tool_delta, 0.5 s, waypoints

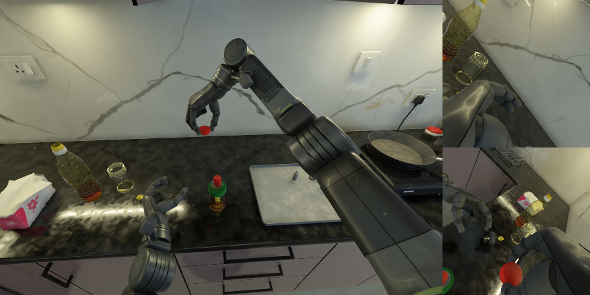R -53 322 476, -3 100 -2, -97 -3 -25, 26, tips 16 24 124, 24 65 126, 7 65 125, -10 43 56, -22 42 51. L -143 446 350, 45 14 88, 89 0 -45, 60, tips 15 -9 125, 24 -84 126, 6 -84 125, -10 -40 66, -22 -39 59. Base. Head -3 40. Camera 624, 0 64 77, 100 0 0

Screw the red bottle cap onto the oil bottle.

R499500499502500500486t503522494i498487496m500492497r500499500l501500500 L500500500500500499499t500500500i500501500m500500500r500500500l500500500 B500500500 E501500
